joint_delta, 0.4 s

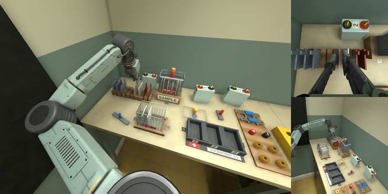R joints -56 95 67 97 -89 -90 158, 811 39 136, 38 -14 -91, -34 -94 0, 16. Torso joints 610. Base. Head -2 42. Camera 240 -3 496, 74 -3 -67, -3 -100 0

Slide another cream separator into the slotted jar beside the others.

R495483511515515509496500 B500500500
